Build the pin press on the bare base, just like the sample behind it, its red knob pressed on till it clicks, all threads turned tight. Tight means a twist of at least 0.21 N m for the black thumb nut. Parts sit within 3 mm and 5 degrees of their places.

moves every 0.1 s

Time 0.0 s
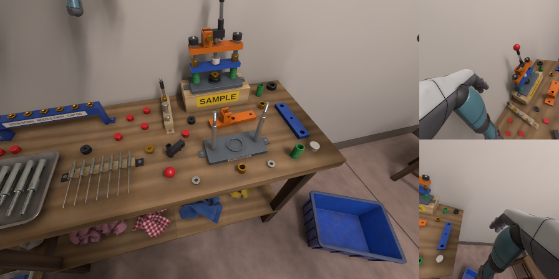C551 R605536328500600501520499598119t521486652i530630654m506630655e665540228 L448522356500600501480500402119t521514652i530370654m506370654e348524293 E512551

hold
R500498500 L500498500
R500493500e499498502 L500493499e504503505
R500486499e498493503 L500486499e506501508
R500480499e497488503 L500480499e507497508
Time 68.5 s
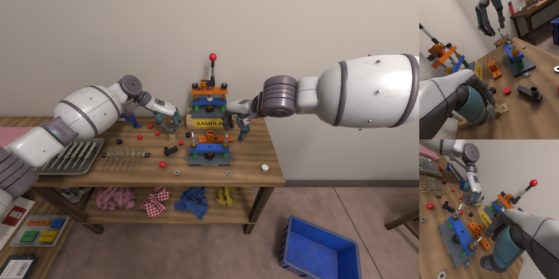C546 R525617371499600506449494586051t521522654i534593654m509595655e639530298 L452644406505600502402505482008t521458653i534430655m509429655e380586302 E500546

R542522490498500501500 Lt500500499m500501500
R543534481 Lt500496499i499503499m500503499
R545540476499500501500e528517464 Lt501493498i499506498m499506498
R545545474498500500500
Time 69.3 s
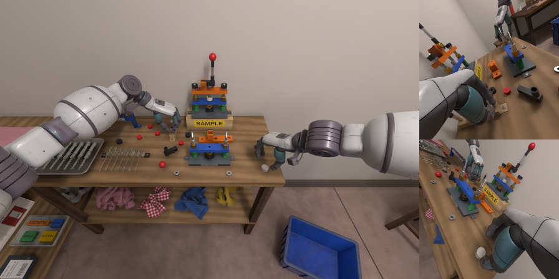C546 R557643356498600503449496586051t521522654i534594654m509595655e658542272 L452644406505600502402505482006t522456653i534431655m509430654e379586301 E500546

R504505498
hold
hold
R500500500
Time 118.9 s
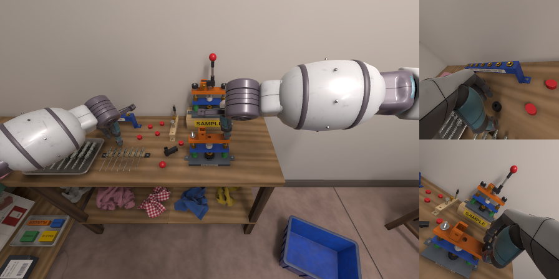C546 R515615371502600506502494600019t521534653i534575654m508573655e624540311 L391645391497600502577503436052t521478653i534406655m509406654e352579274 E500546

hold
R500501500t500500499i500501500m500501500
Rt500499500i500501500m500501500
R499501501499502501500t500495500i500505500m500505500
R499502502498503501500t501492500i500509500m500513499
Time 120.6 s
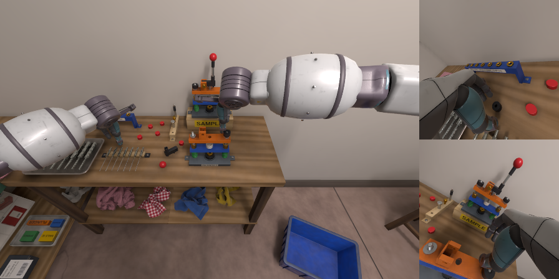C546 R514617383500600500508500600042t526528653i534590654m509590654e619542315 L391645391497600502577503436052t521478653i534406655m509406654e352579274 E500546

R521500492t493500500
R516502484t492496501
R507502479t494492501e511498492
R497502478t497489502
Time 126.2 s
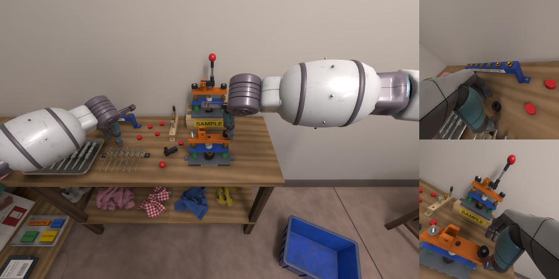C546 R517617375499600500508500600047t515522653i534590654m509590654e623542312 L391645391497600502577503436052t521478653i534406655m509406654e351579275 E500546

R479500506t507498501 L499501500
R486500515t506502500
R494501519t504504500
R504500520t501505500
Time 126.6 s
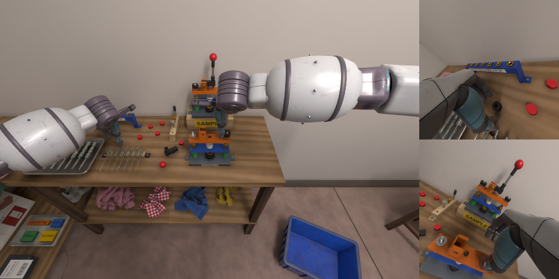C546 R511617379500600500508500600049t523521654i534590654m509590654e618541316 L391645391497600502577503436052t521478653i534406655m509406654e352579274 E500546

R512499517t499505500
R519499509t497504499
R522500501t495503499
R521501491t493501499
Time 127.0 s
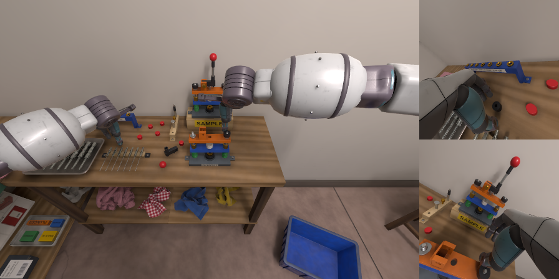C546 R517616384499600500508500600040t526530653i534590654m509590654e621541313 L391645391497600502577503436052t521478653i534406655m509406654e352579274 E500546

R517502483t492497500
R507502478t494494501
R497501477t497492501
R486500482t500492501
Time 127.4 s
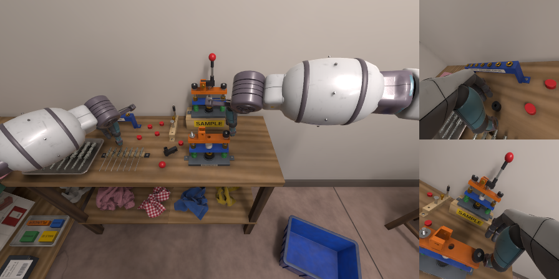C546 R520617377499600500508500600042t517528653i534590654m509590654e625542310 L391645391497600502577503436052t521478653i534406655m509406654e351579274 E500546

R480500489t502494501
R478500499t504496501e484497512
R480500507t506500501
R486500516t506503500
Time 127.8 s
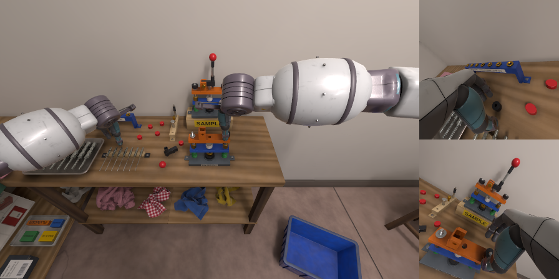C546 R513617376499600500508500600050t519519654i534590654m509590654e620541314 L391645391497600502577503436052t521478653i534406655m509406654e352579274 E500546

R493500519t504505500
R504500520t502506500
R513500517t500506500
R519500509
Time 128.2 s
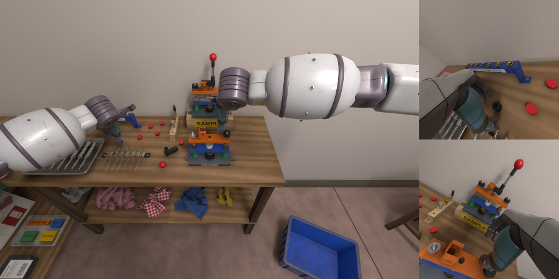C546 R513617383500600500508500600045t526525654i534590654m509590654e618541315 L391645391497600502577503436052t521478653i534406655m509406654e352579274 E500546

R522500501t496503499
R520501491
R516501483t494497500
R506502478t495494500
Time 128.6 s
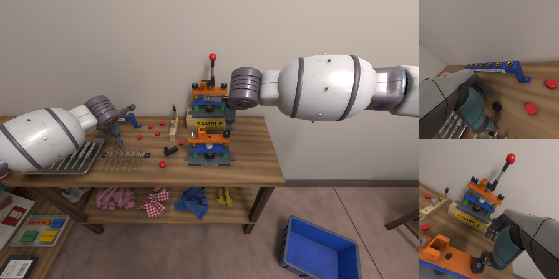C546 R520616381499600500508500600036t522534652i534590654m509590654e624541311 L391645391497600502577503436052t521478653i534406655m509406654e352579274 E500546

R497502477t497491501
R487501481t499489501
R481501486t502489502
R484500492t506490502
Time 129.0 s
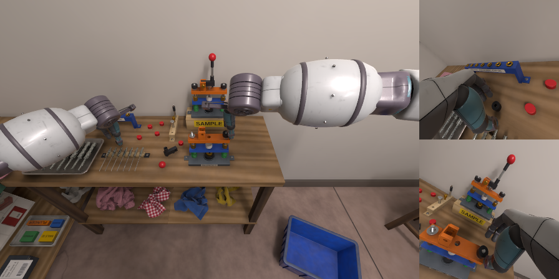C546 R517617375499600500508500600046t515524653i534590654m509590654e624542311 L391645391497600502577503436052t521478653i534406655m509406654e351579274 E500546

R492500497t507496501
Rt504501500
Rt501504499
Rt500505499
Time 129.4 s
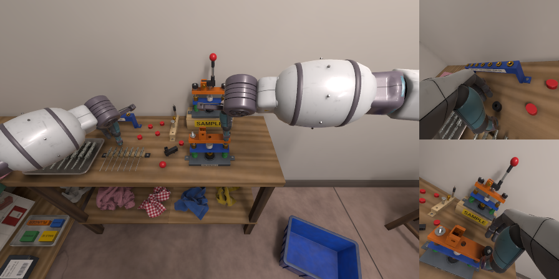C546 R515617374499600500508500600048t522522653i534590654m509590654e623542312 L391645391497600502577503436052t521478653i534406655m509406654e352579274 E500546

hold
R499500500500499500500t499501500i499499500m500499500
R500500500500495500500i499496500m500496500e505495497
R500500499501489500500i500496500
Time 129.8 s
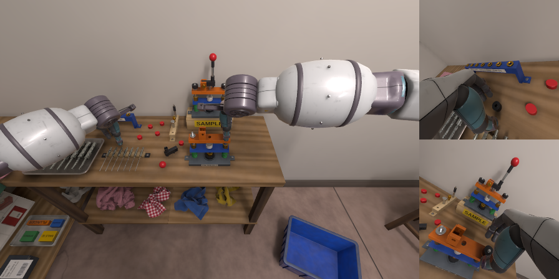C546 R515617374499600500505500600045t521523653i533588654m509589654e623542312 L391645391497600502577503436052t521478653i534406655m509406654e352579274 E500546

R501499498501482500500i500496500m500496500
R501500496501476500500i500496500m500496500
R500499496501473501500i500496500m500496500
R500500496501473501500i500496500m500496500
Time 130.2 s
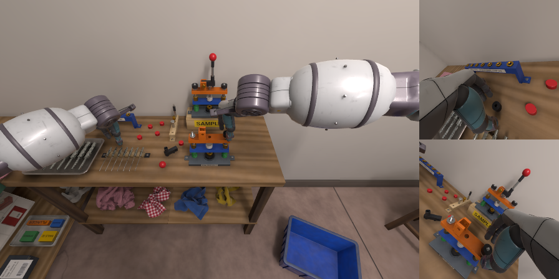C546 R515616372499600502475498597039t521523653i533583654m509584654e629540307 L391645391497600502577503436052t521478653i534406655m509406654e352579274 E500546

R500500496501473501500i500496500m500496500e518493485
R500500496501472501500i500496500m500496500e513492488
R500499496501473502500i500496500m500496500e512491489
R500500496501475502500t500499500i500496500m500496500
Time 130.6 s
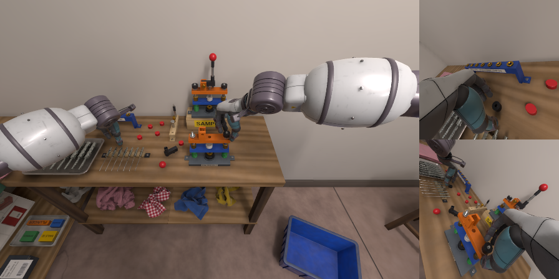C546 R515616371498600503441496581034t521524653i534578654m509579654e635537302 L391645391497600502577503436052t521478653i534406655m509406654e352579274 E500546

R501499498501480501500i500496500m500496500
R500499499500485501500i500496500m500496500
Ri500501500m500495500
Rt501508499i500499499m500499499
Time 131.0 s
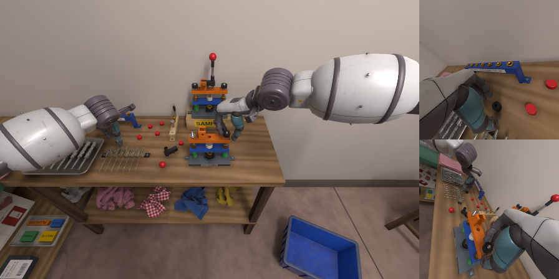C546 R515616370496600504426495567031t521523653i534575655m509574655e636535301 L391644391497600502577503436052t521478653i534406655m509406654e352579274 E500546

Rt502518497i499494498m499495497
Rt502529494i498488496m499490495
R500500498500506500500t503530491i497485495m499486494
R500500498500513500500t502523492i498487495m499488494
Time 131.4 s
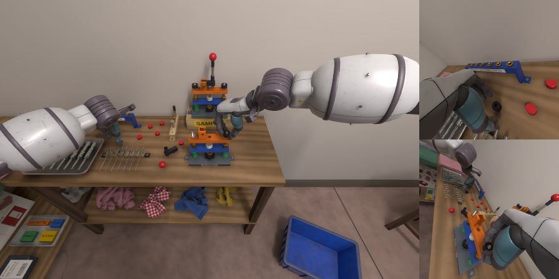C546 R515616370496600503427495569016t522536652i533573654m509573653e636536301 L391644391497600502577503436052t521478653i534406655m509406654e352579274 E500546

R500500499500517500500t502519494i498487496m499487495
R500500499500518500500t503522493i498485495m499485494
R500500499500518500500t505526492i497484495m499484493
R500500500500518500500t506528491i497484494m499483492
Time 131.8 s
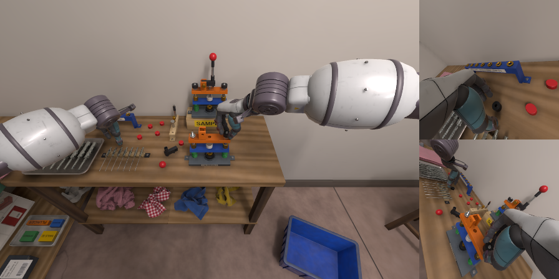C546 R515616370496600504445495584015t519536651i534571654m508573654e636539302 L391644391497600502577503436052t521478653i534406655m509406654e352579274 E500546

R500500499500518500500
R500500499501518500500e492502507
R500500499500518499500t507528490
R500500499500518499500
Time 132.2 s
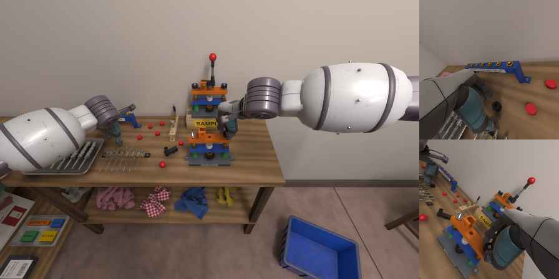C546 R515616370497600505464494593014t519537652i534571654m507572654e633540304 L391645391497600502577503436052t521478653i534406655m509406654e352579274 E500546

R500500499500518499500
R500500499500518500500
R500500499500518500500
R500500499500518500500t509528491
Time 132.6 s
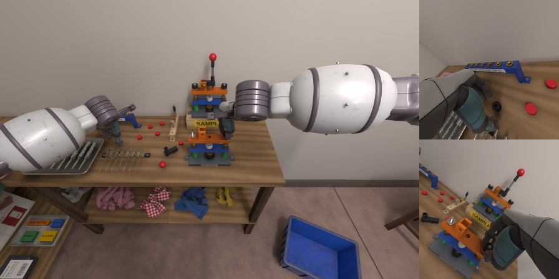C546 R515616370498600505490495599014t518537651i534570654m507573654e628542308 L391645391497600502577503436052t521478653i534406655m509406654e352579274 E500546

R500500499500518499500
R500500499500518499500
R500501499500518499500
R500501499500519500500t511528490i496484493
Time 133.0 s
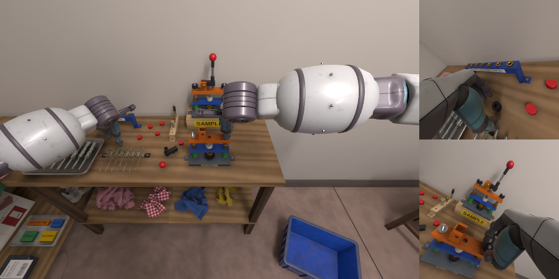C546 R515616370500600505513495599014t518537652i534570654m507573654e622544312 L391645391497600502577503436052t521478653i534406655m509406654e352579274 E500546

R500500499500519500500
R500500499500519499500
R500500499500519499500
R500500499500519499500t513528490m500482491
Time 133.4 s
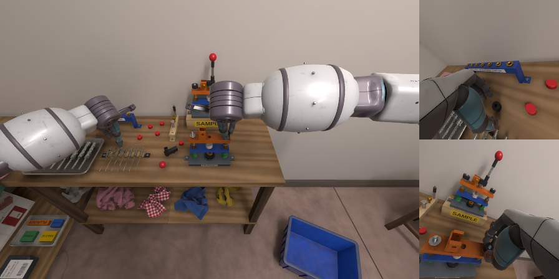C546 R515616371501600505536495593014t516537651i534570654m507574654e616545316 L391645391497600502577503436052t521478653i534406655m509406654e352579274 E500546

R500500499499519500500
R500500499499519500500t515528490e481501511
R500500499500519500500e481494511
R500500498500518499500e478487512
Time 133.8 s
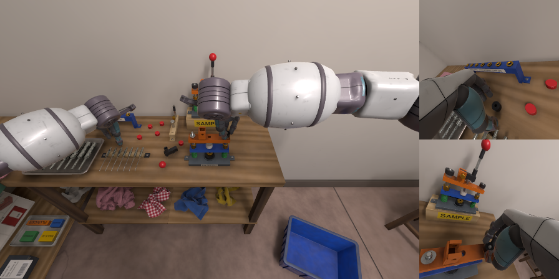C546 R515616371501600504557495582014t516537651i535569654m509574654e609545320 L391645391497600502577503436052t521478653i534406655m509406654e352579274 E500546

R500500499500513499500t517528490e483485509
Re491486505
Rt519528490m499480490e496487502
Re496489502
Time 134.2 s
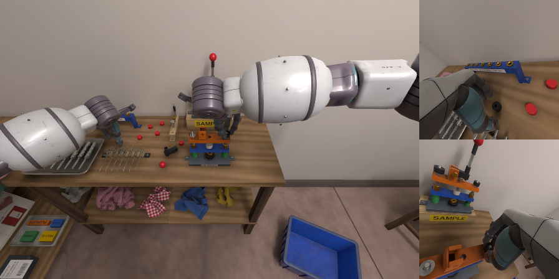C546 R515616371503600504565495576014t515537651i535569654m509575655e605540323 L391645391497600502577503436052t521478653i534406655m509406654e352579274 E500546

Rt520529490
hold
hold
R500501499t514521494i496488495m498484493
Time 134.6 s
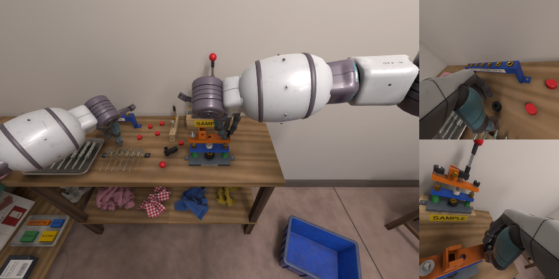C546 R515616371503600504565495576015t516537652i535569654m510575655e605538323 L391645391497600502577503436052t521478653i534406655m509406654e352579274 E500546

Rt506508499i498496499m499494498
Rt501500500i500501500m500501500
Rt501500500
Rt501499500i500501500
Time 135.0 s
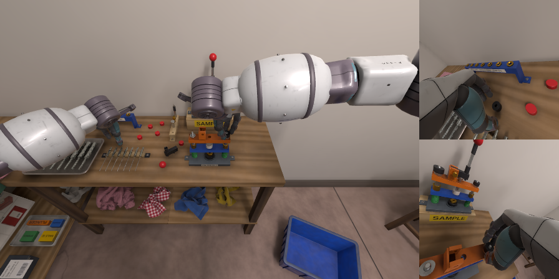C546 R515616371503600504565495575018t515535652i535571654m510578655e604538323 L391645391497600502577503436052t521478653i534406655m509406654e352579274 E500546

Rt501499500m500500499
Rt501497500i500503500m500501500
Rt503493500i500509499m500507499
R500500499t504491501i500516500m499512500
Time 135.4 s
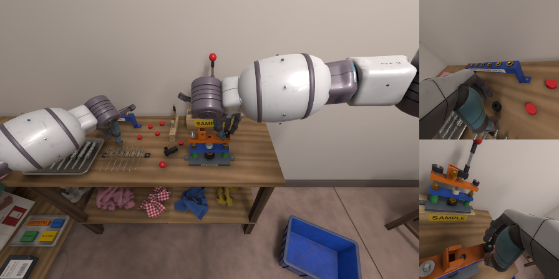C546 R515617371503600504566495575029t517530652i535578653m510582654e604538323 L391645391497600502577503436052t521478653i534406655m509406654e352579274 E500546

Rt504492501i498517500m499511500
Rt503496501i498509501m499505500
Rt502500501i499502501
hold
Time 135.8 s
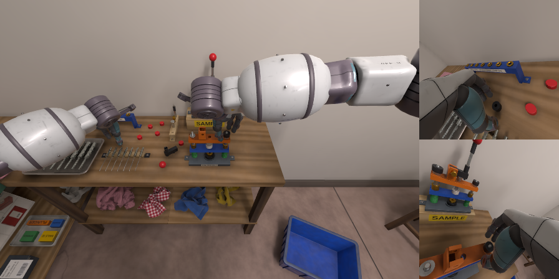C546 R515616371503600504566495575044t521525653i534590655m509590654e604538323 L391645391497600502577503436052t521478653i534406655m509406654e352579274 E500546

R501496500t501504500i500498500m500497500 L500504503t500496500i500504500m500503500
R502489499m500499500 L501512509t500495500i500506500m500505500
R508483495500497500500t501508499i499496499m500497499 L502517510t500495500i500506500
R520482488500492500500t500501500i500499500m500499500 L502517507t500495500i500506500m500505500
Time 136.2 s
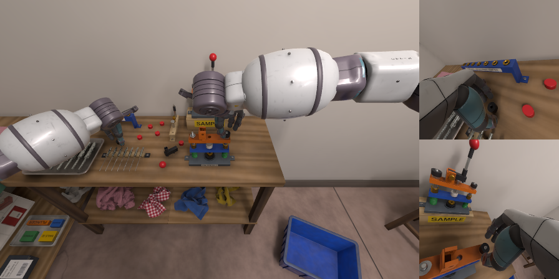C546 R517612369503600504564495577035t522531653i533587654m509587654e606536322 L392650394497600501577503436042t521473653i534412655m509410654e354581276 E500546

R532482481499485501500t501505499i500497499m500497499 L500511502t500496500i500506500m500505500
R541482476499479501500t500498500i500500501m500500501 L501505500t500496500i500506500m500505500
R544484474498475501500 Lt501495500i500506500m500505500
R543486476498473501500e565490443 Lt500495500i500506500m500505500
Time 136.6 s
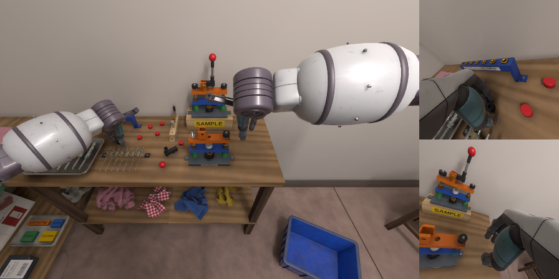C546 R533605360501600503539496592036t521530653i533587655m509587655e628531308 L391651394497600502577503436031t521470654i534420655m509417654e354583277 E500546

R540488478498473501500e562491438 Lt501494500i500506500m500505500
R539487478498473501500 Lt501494500i500506500m500505500
R540486477498474501500i500500499 Lt501493499i500506499m500505500
R543486475498474501500 Lt501493499i500506499m500505500
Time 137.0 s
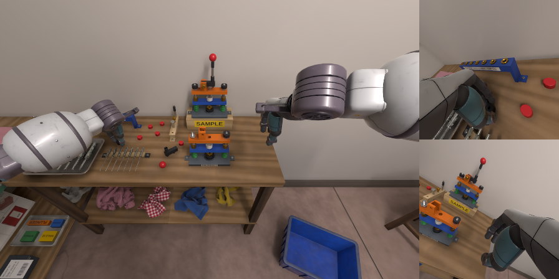C546 R549600351500600502503498600037t521530653i533587655m509587655e652529282 L392651394498600501577503436021t521466654i534427655m509423654e355583277 E500546

R541486476498477501500 Lt501492499i500506500m500505500
R535488480499484501500 Lt501495499i499501500m500501500
R523492487499491500500 Lt501489497i498503498m500503498
R510496495499496500500 Lt502483495i498506497m500506496
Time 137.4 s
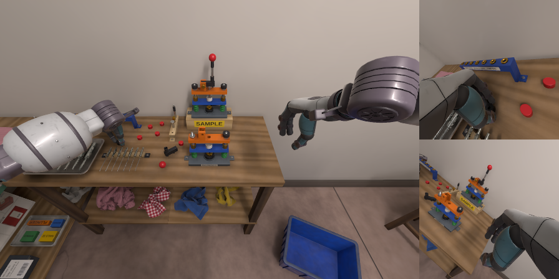C546 R561595343499600501482499598037t521530653i533587654m509587655e665532258 L391651395497600502577503436018t521465653i533428655m509424654e354583277 E500546

Lt502482495i499508497m500507496
R499501502 Lm499508497
hold
hold
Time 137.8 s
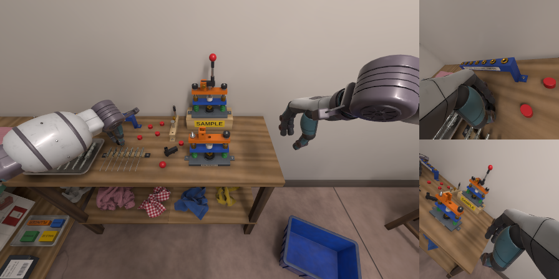C546 R561595343499600500482499598037t521530653i533587654m509587655e665532257 L392651394497600502577503436017t521464653i534428654m509424654e355583277 E500546

hold
L499495500
L501487499
L510481497
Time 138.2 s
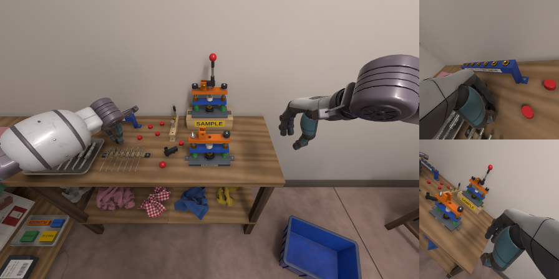C546 R561595343499600500482500598037t521530653i533587654m509587655e665532256 L392648394497600502577503436017t521464653i534428654m508424654e354582276 E500546

L522479494501502500500e500494504
L538476490501504500500e503495508
L550472487500506501500e506496511
L558471484499507501500e510499515
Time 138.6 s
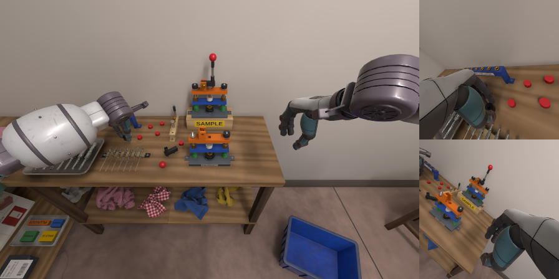C546 R561595343499600500482500598037t521530653i533587654m509587655e665532257 L408638390497600503573505431017t521464653i534428654m508424654e355580279 E500546

L559469484499508500500e512499517
L559470483499508500500e513499518
L559470484500509500500e516499520
L559470484500509500500e519499522
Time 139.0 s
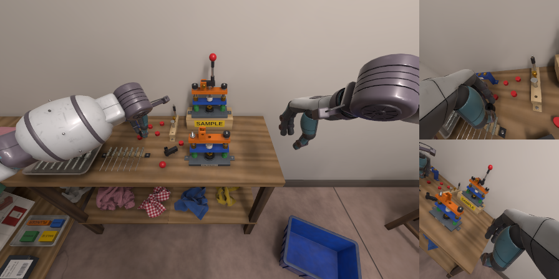C546 R561595343499600500482500598037t521530653i533587654m509587655e665532256 L432626384497600504564505423017t521464653i534428654m508424654e360580286 E500546

L560471484499509500500e522500525
L561472485499509500500e526499528
L561474485499508500500e530500529
L562475486500507500500e534500531
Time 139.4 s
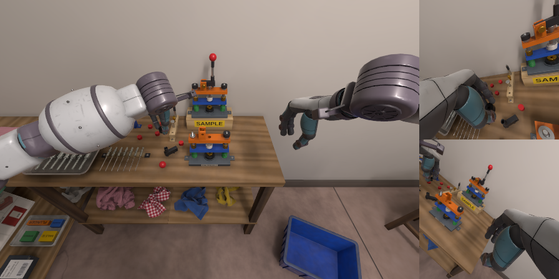C546 R561595343499600500482500598037t521530653i533587654m509587655e665532256 L456614378497600504555505417017t521464653i534428654m508424654e370580297 E500546

L562477486500506500500e538500532
L559482488499504500500e540498531
L553485490499502500500e536486530
L537495493e524482522
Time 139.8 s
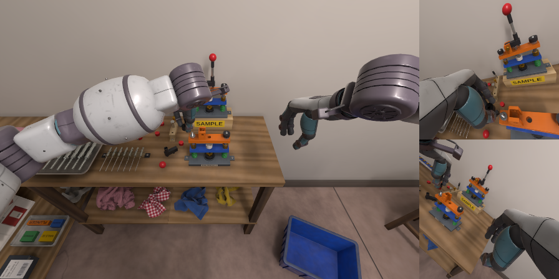C546 R561595343499600500482500598037t521530653i533587654m509587655e665532257 L479607373497600504551505414017t521464653i534428654m508424654e386578309 E500546

L521502496e512487513
L507504499e504495505
L502502499e500499501
hold
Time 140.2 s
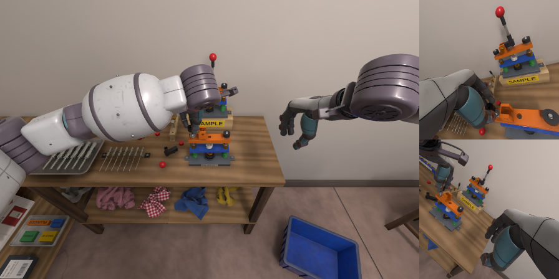C546 R561595343499600500482500598037t521530653i533587654m509587655e665532256 L483608372497600504551505414017t521464653i534428654m508424654e389574313 E500546

hold
hold
L501504500e500497501
L502508500500500501500e500494502
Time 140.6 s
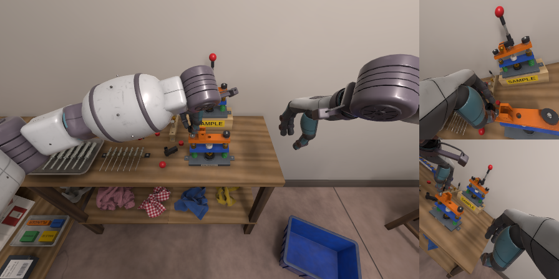C546 R561595343499600500482500598037t521530653i533587654m509587655e665532256 L483609372497600504551505414017t521464653i534428654m508424654e389574313 E500546

L501510500e500492503
L501509500t501483496i498508497m500508497e498493502
L500510500e498497500
R500499500 L500509500500502500500
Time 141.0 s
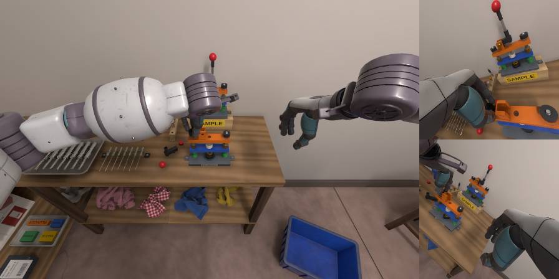C546 R561595343499600500482500598037t521530653i533587654m509587655e665532256 L483613372496600504550505414017t521464653i534428654m509424654e389571314 E500546

L500505500500507500500
L500503499500513500500
L500501500500520500500
L500501500500524499500e474492486
